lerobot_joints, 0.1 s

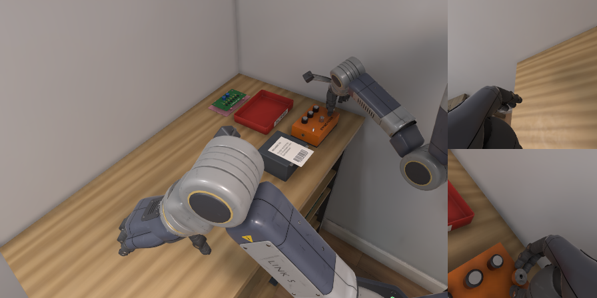R joints 11 3 35 104 -28 -80 45, 290 -516 71, 0 0 -100, -4 -100 0, 25, tips 15 27 124, 24 67 125, 7 67 125, -10 41 58, -22 40 52. L joints -4 42 -3 99 -2 -104 6, 553 154 276, 0 0 -100, -100 0 0, 96, tips 15 12 123, 21 -106 124, 4 -106 125, -13 -107 122, -28 -104 102. Torso joints 697. Base. Camera 375 325 697, 26 -66 -71, -96 -28 -9
{"right_j1.pos": 10.6, "right_j2.pos": 2.9, "right_j3.pos": 34.9, "right_j4.pos": 103.5, "right_j5.pos": -27.8, "right_j6.pos": -79.8, "right_j7.pos": 45.1, "right_grip.pos": 26, "right_thumb_x.pos": 15.4, "right_thumb_y.pos": 26.9, "right_thumb_z.pos": 124.1, "right_index_x.pos": 24.0, "right_index_y.pos": 67.0, "right_index_z.pos": 125.4, "right_middle_x.pos": 6.9, "right_middle_y.pos": 67.2, "right_middle_z.pos": 124.7, "right_ring_x.pos": -9.7, "right_ring_y.pos": 40.9, "right_ring_z.pos": 58.0, "right_little_x.pos": -22.0, "right_little_y.pos": 40.1, "right_little_z.pos": 52.4, "left_j1.pos": -3.8, "left_j2.pos": 41.7, "left_j3.pos": -3.4, "left_j4.pos": 98.9, "left_j5.pos": -2.1, "left_j6.pos": -103.7, "left_j7.pos": 5.9, "left_grip.pos": 100, "left_thumb_x.pos": 15.0, "left_thumb_y.pos": 12.0, "left_thumb_z.pos": 123.1, "left_index_x.pos": 21.1, "left_index_y.pos": -105.7, "left_index_z.pos": 124.2, "left_middle_x.pos": 4.0, "left_middle_y.pos": -106.2, "left_middle_z.pos": 125.3, "left_ring_x.pos": -12.6, "left_ring_y.pos": -106.9, "left_ring_z.pos": 121.5, "left_little_x.pos": -28.2, "left_little_y.pos": -104.4, "left_little_z.pos": 102.2, "t1.pos": 697.4, "forward.pos": 0.0, "left.pos": 0.0, "turn_left.pos": 0.0}

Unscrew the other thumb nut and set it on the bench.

{"right_j1.pos": 9.4, "right_j2.pos": 11.8, "right_j3.pos": 34.4, "right_j4.pos": 95.7, "right_j5.pos": -41.5, "right_j6.pos": -91.8, "right_j7.pos": 66.4, "right_grip.pos": 27, "right_thumb_x.pos": 15.6, "right_thumb_y.pos": 27.6, "right_thumb_z.pos": 124.2, "right_index_x.pos": 24.0, "right_index_y.pos": 67.1, "right_index_z.pos": 125.4, "right_middle_x.pos": 6.9, "right_middle_y.pos": 67.4, "right_middle_z.pos": 124.7, "right_ring_x.pos": -9.7, "right_ring_y.pos": 40.9, "right_ring_z.pos": 62.0, "right_little_x.pos": -22.0, "right_little_y.pos": 40.1, "right_little_z.pos": 55.4, "left_j1.pos": -3.8, "left_j2.pos": 41.7, "left_j3.pos": -3.4, "left_j4.pos": 98.9, "left_j5.pos": -2.1, "left_j6.pos": -103.8, "left_j7.pos": 6.0, "left_grip.pos": 100, "left_thumb_x.pos": 15.0, "left_thumb_y.pos": 12.0, "left_thumb_z.pos": 123.1, "left_index_x.pos": 21.1, "left_index_y.pos": -105.7, "left_index_z.pos": 124.2, "left_middle_x.pos": 4.0, "left_middle_y.pos": -106.2, "left_middle_z.pos": 125.3, "left_ring_x.pos": -12.6, "left_ring_y.pos": -106.9, "left_ring_z.pos": 121.5, "left_little_x.pos": -28.2, "left_little_y.pos": -104.4, "left_little_z.pos": 102.2, "t1.pos": 697.4, "forward.pos": -0.2, "left.pos": 0.1, "turn_left.pos": 0.0}
